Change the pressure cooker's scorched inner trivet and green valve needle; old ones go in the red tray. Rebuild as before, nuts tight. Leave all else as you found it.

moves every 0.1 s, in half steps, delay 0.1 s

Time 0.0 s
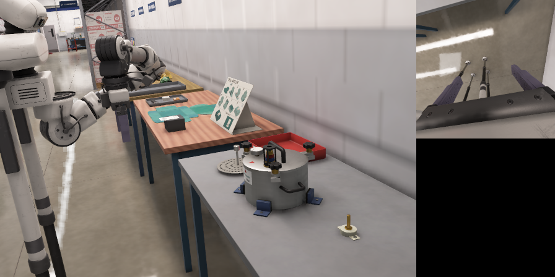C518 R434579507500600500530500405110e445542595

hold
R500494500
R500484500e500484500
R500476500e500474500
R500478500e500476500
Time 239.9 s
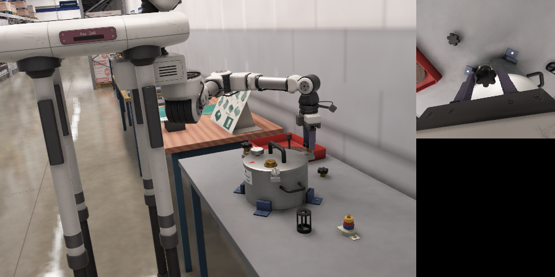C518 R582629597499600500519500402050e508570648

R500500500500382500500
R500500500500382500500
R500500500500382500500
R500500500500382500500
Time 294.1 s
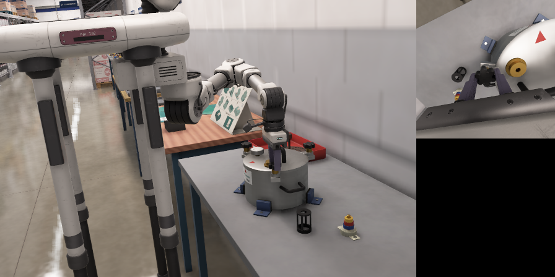C518 R543629553500600500496500600039e520559640

R499500502500614500500
R499500502500612500500
R499500502500612500500
R499500502500612500500
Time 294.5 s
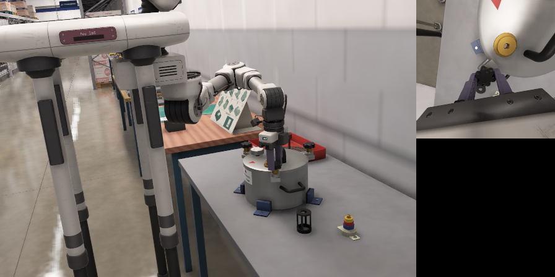C518 R543630553500600501578500562039e521563640

R499500502500612500500e499518502
R499500502499614502500
R499500502499614502500
R499500502499612502500
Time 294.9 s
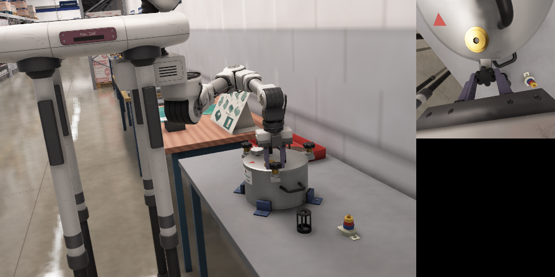C518 R543630553500600501600500493039e521566640

R499500502499612502500
R499500502499612502500
R500500500500612500500
R500500500500612500500e502514501
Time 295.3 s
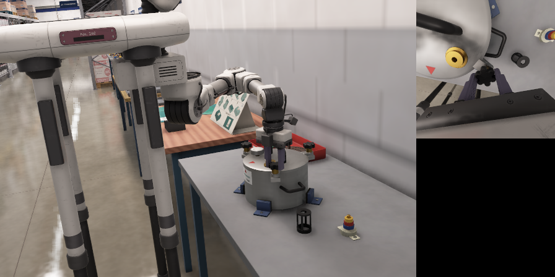C518 R543630553500600500554500416039e521568641

R500500500500614500500
R500500500500606500500
R500500500500566500500
R500500500500526500500
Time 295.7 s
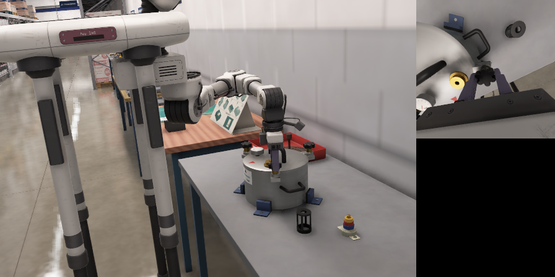C518 R543630553500600500486500401039e521570641

hold
hold
R500500500500506500513
hold
hold
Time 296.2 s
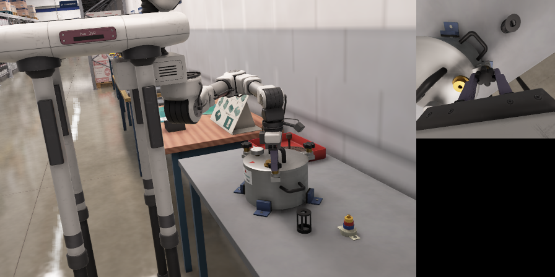C518 R543630553500600500477500403039e521570641

hold
hold
hold
R500484500
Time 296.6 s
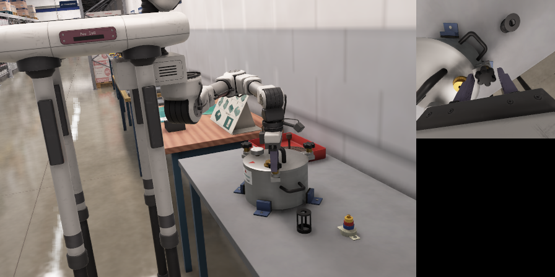C518 R543630553500600500475500403052e521570641

R502468499500500500474
R508454494
R519448485
R541468466
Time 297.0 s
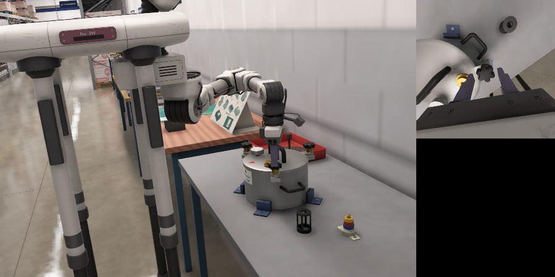C518 R544622552500600500475500403052e522565639

R563498448
R575522439
R577536437
R576544439e565528436
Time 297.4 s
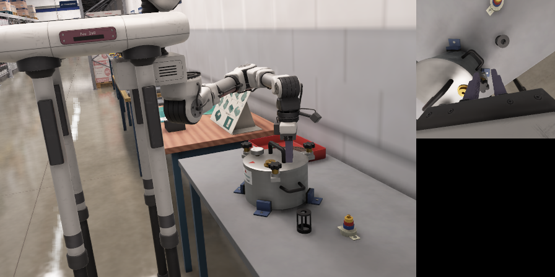C518 R555621542500600500475500403026e534565630

R574548441
R571554442
R571556444
R568560445
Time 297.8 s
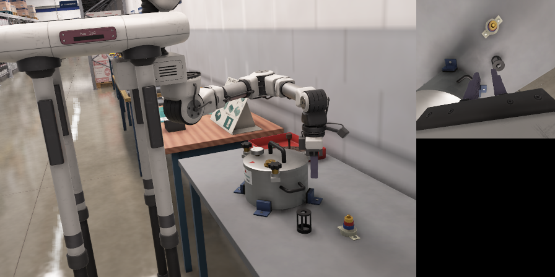C518 R573633528500600500475500403026e549572613

R566562447
R563564450
R557564456501500498500
R538554470
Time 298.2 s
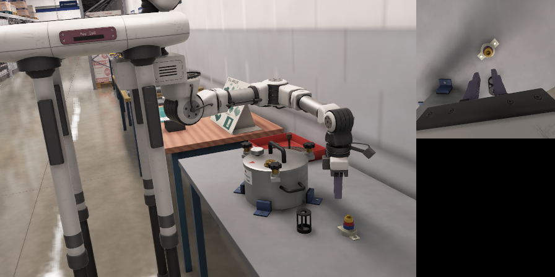C518 R585644517500600500475500403026e555577603

R520540483
R510520495
hold
hold
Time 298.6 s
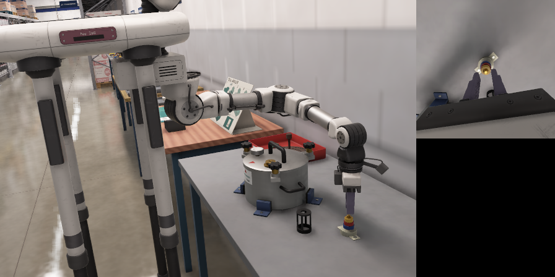C518 R591653513500600500475501403026e557581596

hold
R498512501
R496522501
R498524501
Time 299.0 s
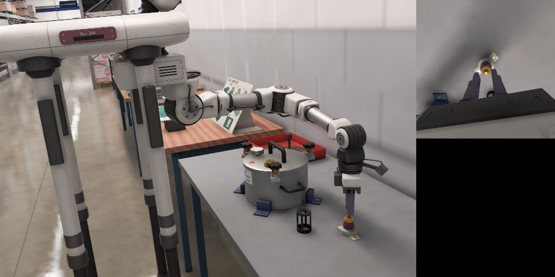C518 R591654513500600500475500403026e557582596

R500522500
R500514500
hold
hold
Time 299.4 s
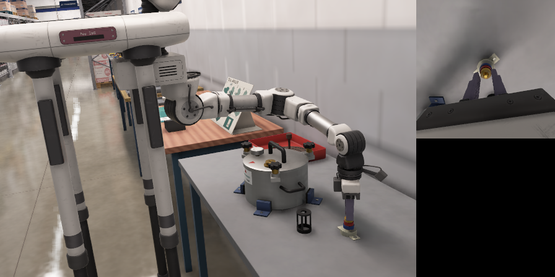C518 R591658513500600500475500403026e557584596

R500500500500500500474
hold
hold
hold
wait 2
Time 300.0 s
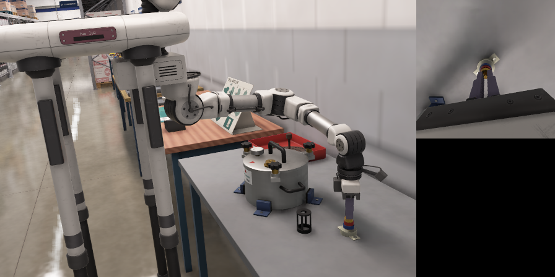C518 R591658513500600500475500403008e557584596

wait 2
R500486500
R500472500
R499454502
R494442505
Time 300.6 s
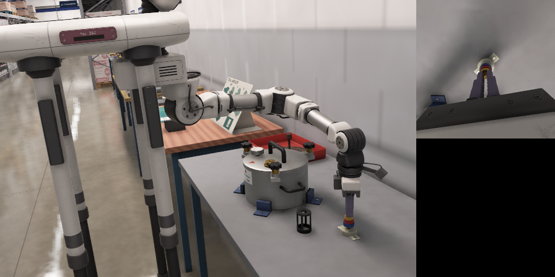C518 R591655513500600500475500403008e557582596

R485430516e491472524
R471422533
R459424546
R452428555
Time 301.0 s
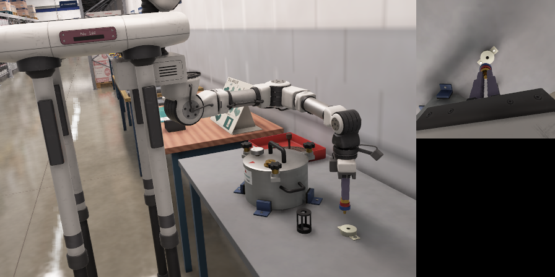C518 R587641517501600500475500403008e555576602

R446434561
R445438565
R445442565499500502500
R443444566
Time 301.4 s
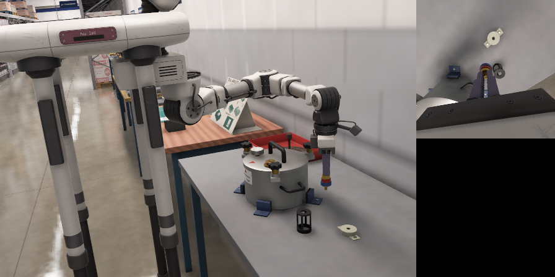C518 R575625531501600500475500403008e544566620

R440448568
R440450570
R440452570
R439454572
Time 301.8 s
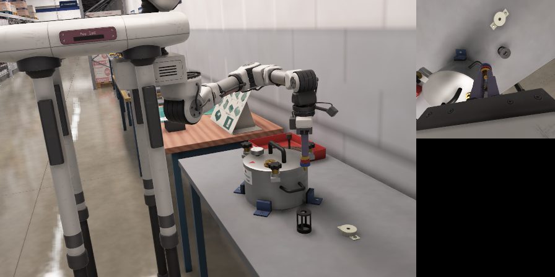C518 R564615544501600500475500403008e534562630

R437460573
R437464573
R440474570
R446486563e408504542
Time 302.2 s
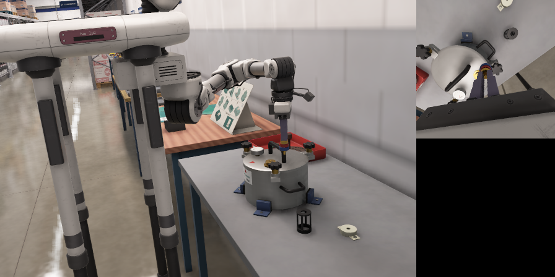C518 R551607560501600500475501403008e515560643

R462502545e427492528
R481512523e454486514
R491510508e482494505
Re493496502
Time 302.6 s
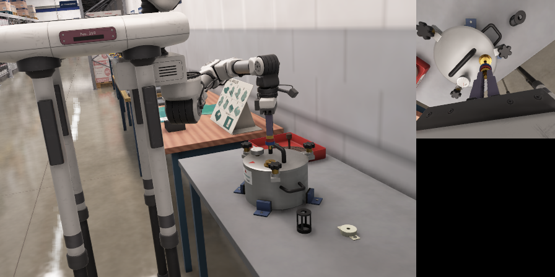C518 R542606570500600500475500403008e500560649

hold
R500500500
R500502500
R502514501
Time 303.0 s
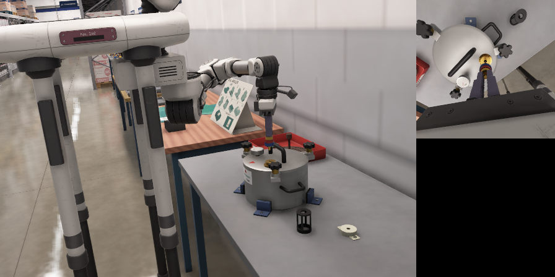C518 R542607570500600500475500403008e499559649

R501528502
R499538502
R500542500
R500536500
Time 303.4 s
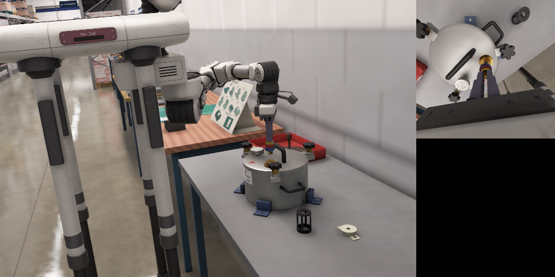C518 R542612570500600500475500403008e499562650

R500528500
R500522500
R500518500
R498510499
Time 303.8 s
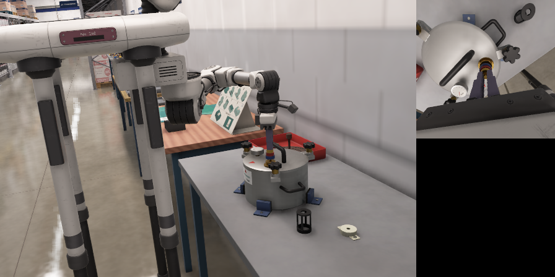C518 R542620570500600500475500403008e499566650

hold
hold
R500500500500500500500
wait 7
R500500500500500500522
hold
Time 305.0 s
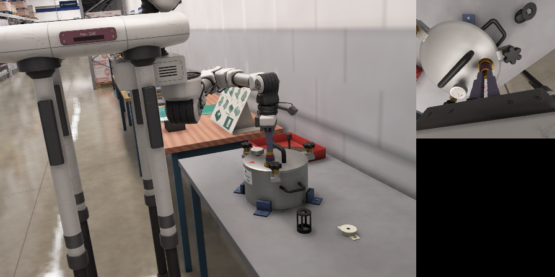C518 R542620570500600500475501403008e499566650

hold
hold
hold
hold
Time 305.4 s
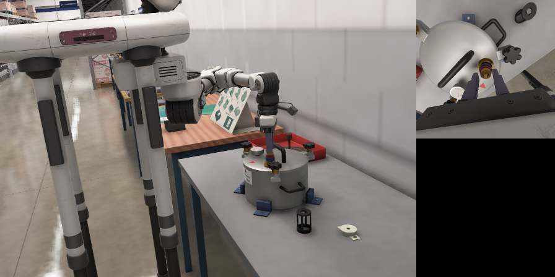C518 R542620570500600500475501403030e499566650

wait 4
R500496500
R500494500499500502500
hold
hold
hold
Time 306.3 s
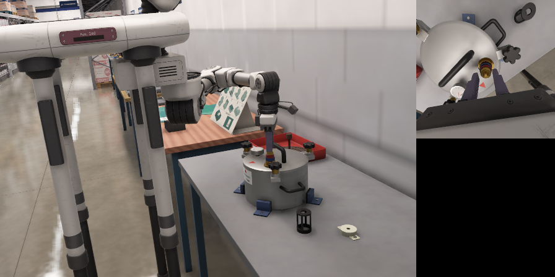C518 R542620570500600500475500403030e499566650

R500488500
R501476498500500500526
R505462483
R513456464
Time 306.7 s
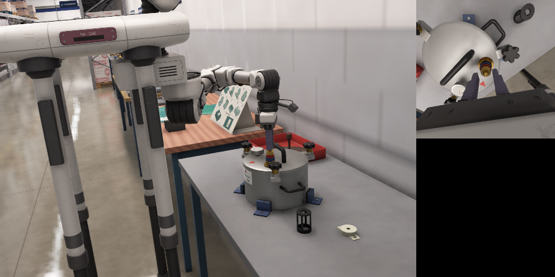C518 R542617570500600500475500403030e499564650

R525470438
R533490416
R534512406
R534526406
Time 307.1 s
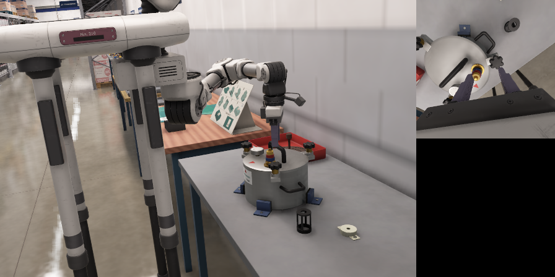C518 R547611558500600500475500403056e515558643

R532540412
R531550417
R529562425
R524570432
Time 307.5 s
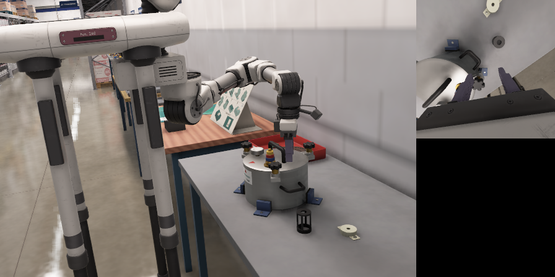C518 R554620537499600501475500403056e539559624

R521580442
R518588453
R512592468501500498500
R508588479
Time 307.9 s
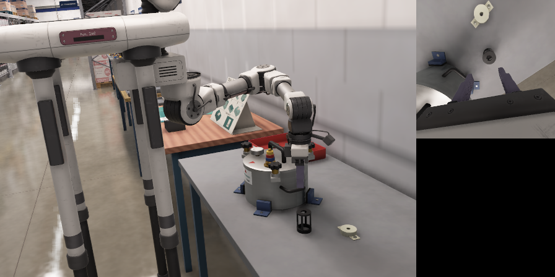C518 R558636526499600500475500403056e547566615

R503568488
R501542496
R500520500
hold
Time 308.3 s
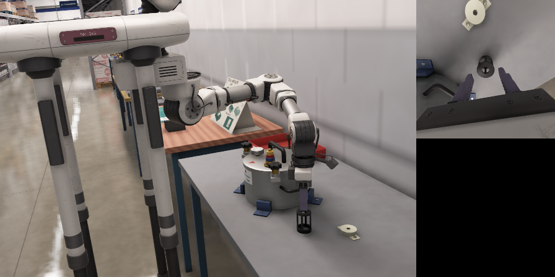C518 R559650523500600501475501403056e550573611

hold
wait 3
R500502500
hold
hold
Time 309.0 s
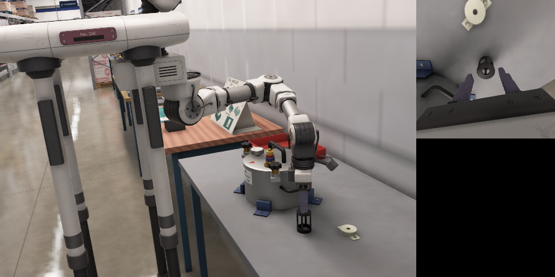C518 R559651523500600500475500403056e550574611

hold
R499508502
R498520501
R498534501
R500542500
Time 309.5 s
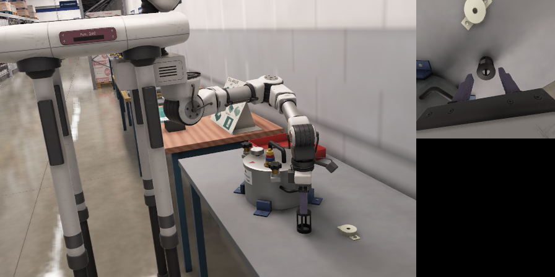C518 R559653523500600501475501403056e550575611

R500536500
R500524500
R500512500
hold
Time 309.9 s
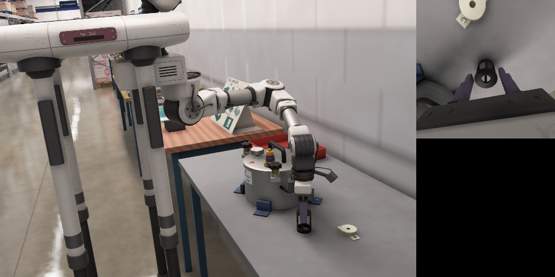C518 R559661523500600501475500403056e551578610

hold
R500500500500500500460
R500500500500500500460
R500500500500500500460
R500500500500500500460
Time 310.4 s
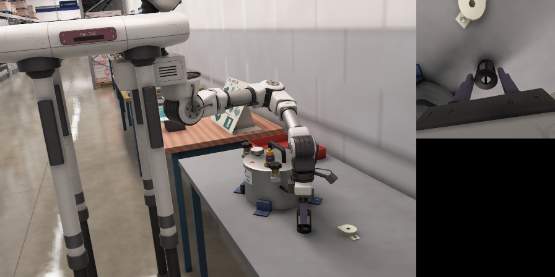C518 R559661523500600500475500403046e551579610

R500500500500500500490
R500500500500500500490
R500500500500500500490
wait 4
R500482500
R500462500
R499432502
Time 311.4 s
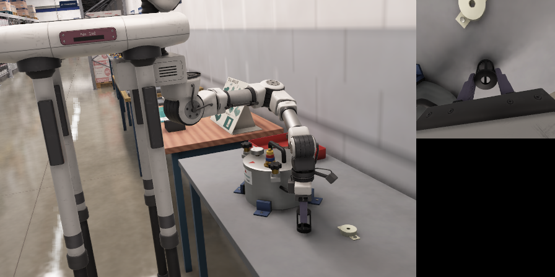C518 R559660523500600500475500403043e551578610

R496410507e490458518
R494396513
R492394521
R489396530
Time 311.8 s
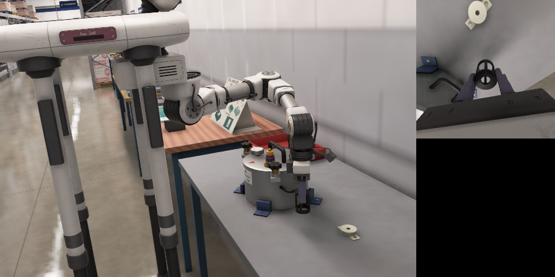C518 R558639525500600500475500403043e547565615

R486400540
R483404549
R478412560
R473422571499500502500
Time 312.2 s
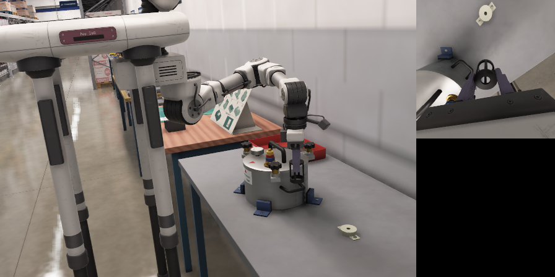C518 R555618534501600500475501403043e537555625

R470434581
R467448590
R465462596
R465478598
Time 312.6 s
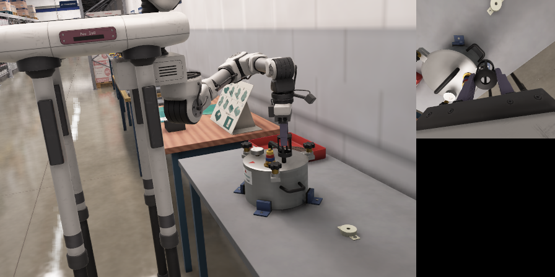C518 R548605552500600500475500403043e517554640

R468494593
R475508570
R485514544
R494510519
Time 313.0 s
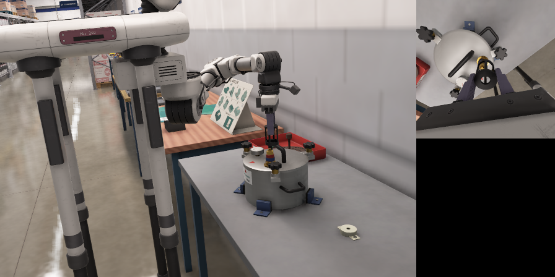C518 R542604569500600500475500403043e500560649

R498504506
hold
hold
R500512500
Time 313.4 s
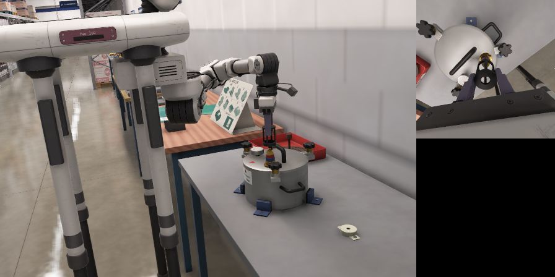C518 R542605571500600500475500403043e500560649

R500524500
R500532500
R500536500
R498538499
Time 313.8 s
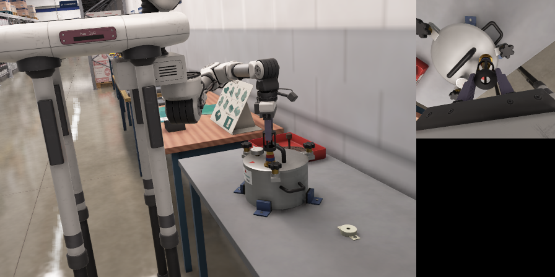C518 R542610571500600500475500403043e500562650

R498538499
R500538500
R500538500
R500530500
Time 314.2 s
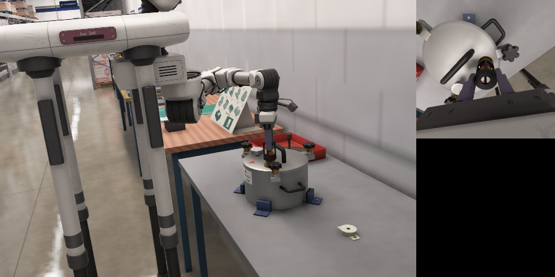C518 R542619570500600500475500403043e499568650

R500520500
hold
R500502500
hold
hold
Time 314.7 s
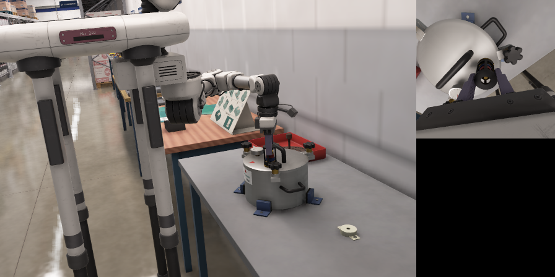C518 R542622570500600500475500403043e499569651

R500508500
R500514500
R500518500
R500524500
hold
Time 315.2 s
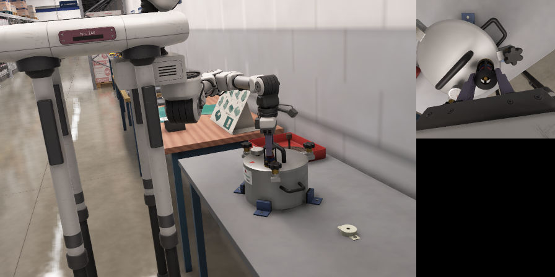C518 R542622570500600500475500403043e500569650

hold
R499516502
R499510502
R499502502
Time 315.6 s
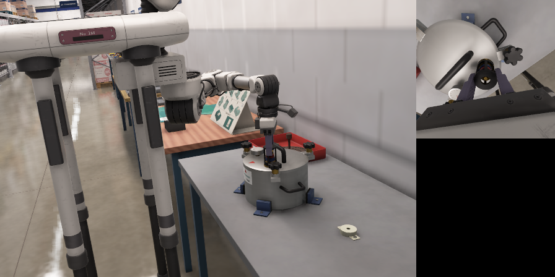C518 R542622570500600500475500403043e499569651

R498498501
R498496501
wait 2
R500500500500500500500
hold
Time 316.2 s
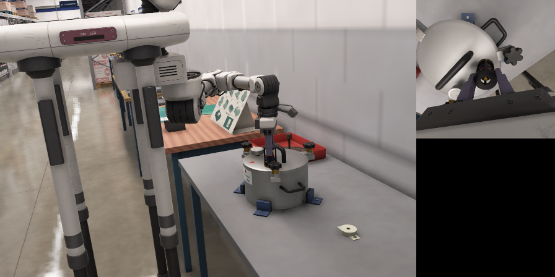C518 R542622570500600500475500403043e499569651

hold
hold
R500500500500500500513
hold
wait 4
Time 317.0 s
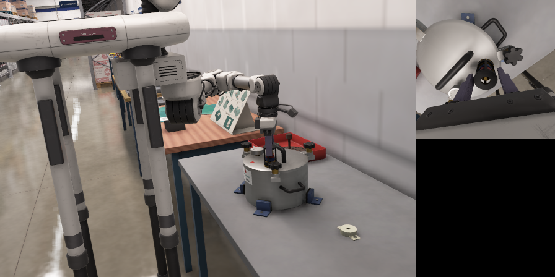C518 R542622570500600500475500403056e499569651

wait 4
R498496499
R498494499
hold
hold
